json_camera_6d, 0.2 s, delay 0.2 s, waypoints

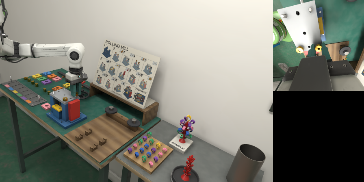R -328 11 1157, -13 88 46, 60 -30 74, 23. Base. Camera 741, 12 -88 -46
{"arm": {"position": [-0.328, 0.011, 1.157], "rotation": [-0.786, -0.375, 0.492, 0.605, -0.298, 0.738], "gripper": 0.023}, "base": [0.000, 0.000, 0.000]}

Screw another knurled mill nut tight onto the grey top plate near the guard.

{"arm": {"position": [-0.329, 0.016, 1.159], "rotation": [-0.649, -0.427, 0.629, 0.750, -0.219, 0.624], "gripper": 0.000}, "base": [0.000, 0.000, 0.000]}
